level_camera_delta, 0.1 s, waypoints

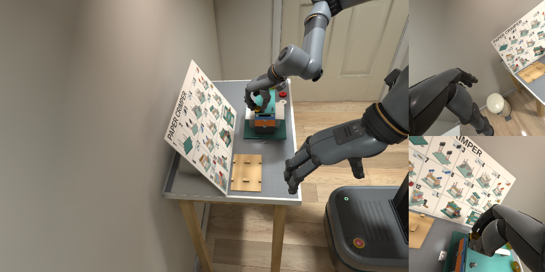R 98 666 813, -1 100 -1, -87 0 49, 17, tips 16 29 123, 25 62 125, 6 61 124, -14 42 56. L 161 450 337, 0 100 0, 100 0 -9, 96, tips 17 13 122, 29 -106 123, 6 -107 125, -18 -107 121. Base. Camera 1609, -9 69 72, 99 14 0

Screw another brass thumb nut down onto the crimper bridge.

R498500501501597499486t502512497i500495498m500495498r500500500 L500500500500501500500 B500500501
